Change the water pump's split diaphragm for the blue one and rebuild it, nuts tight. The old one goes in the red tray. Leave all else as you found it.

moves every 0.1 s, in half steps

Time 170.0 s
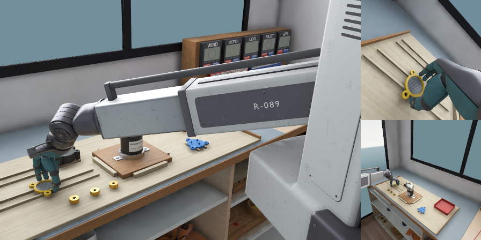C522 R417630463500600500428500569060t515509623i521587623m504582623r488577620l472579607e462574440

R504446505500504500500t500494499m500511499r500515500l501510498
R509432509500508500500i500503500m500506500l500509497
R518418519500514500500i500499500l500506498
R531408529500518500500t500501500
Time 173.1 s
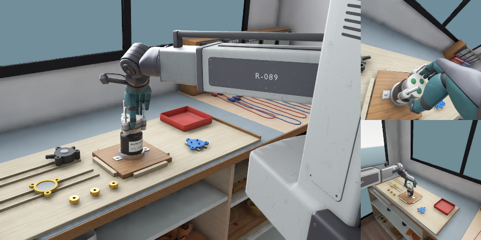C522 R467603509500600500488500599063t515507622i521584623m504587623r488589619l472588605e495550468

Rt500510500m500489500r500490500l500491502
Rt500504500i500502500m500495500r500495500l500496501
Rt500496500m501500500r500495500l501497501
Rt501503499i499496500m501500499r500496500
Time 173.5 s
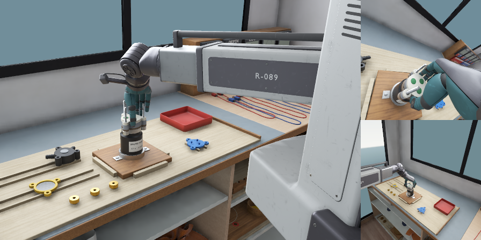C522 R467602509500600500488500599056t515511623i522584623m504580623r488580619l472580607e495549468

Rt501511498i499492500m500497499
Rt501519497i499489499m500494499r500497500l500498500
Rt501517497m500494499
R501496502t501517497i500487499m500492499r500497500l500497501
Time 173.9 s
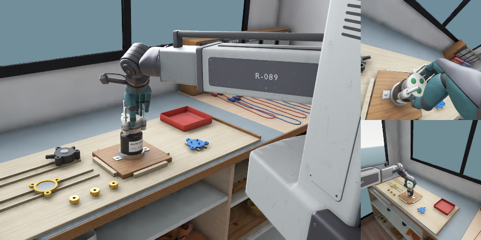C522 R467603509500600500488500599052t515514622i521582623m504579623r488576619l473577607e495550468

R501492502i500486499r500497500
R501484502m500492499
R501474502l500499500
R501458502
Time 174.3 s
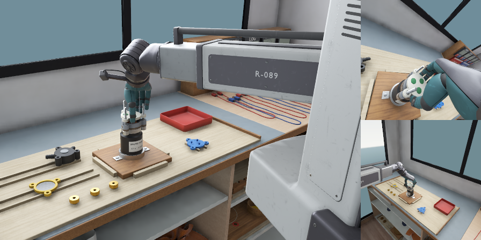C522 R467599509500600500488500599051t515513622i521582623m504578623r488573619l473575608e495547468

R500440503
R489424498500498500500
R471420491500496500500
R435444478500490500500
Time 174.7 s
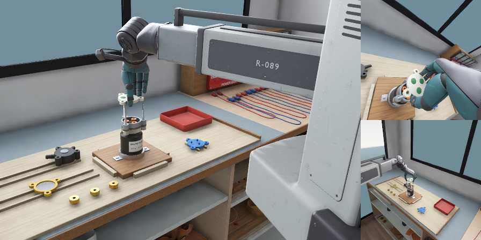C522 R465585508500600500487500599052t515513622i521582623m504578623r488573619l473575607e493535467

R403478469500484500500
R389504462500480500500
R389516462498478501500
R391526462498474501500t500517497
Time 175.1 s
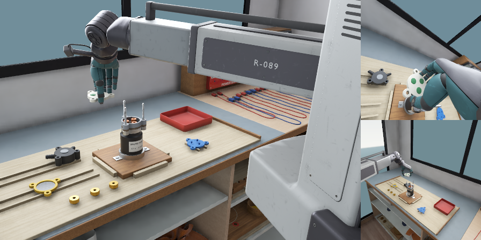C522 R443583500500600500474500596052t515513622i521582623m504578623r488573619l473575607e475533463

R395534465498472501500
R398544465500472500500
R401552465500470503500
R408564468500470503500
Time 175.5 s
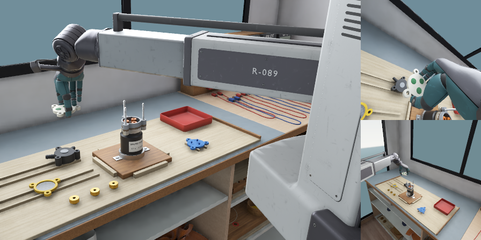C522 R421592492501600500454500589052t515513622i521582623m504578623r488573619l473575607e459541459

R413572472500472503500
R422584475498472501500
R432592478498474501500
R447596481500478503500
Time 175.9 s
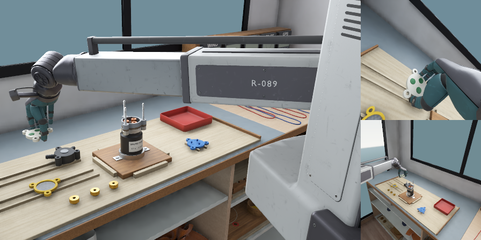C522 R404609486501600500438501578051t514513622i522582623m503577623r488573619l473575607e447555458

R462596488501482502500
R478584494498486501500
R489568498498490501500
R497550500500492500500
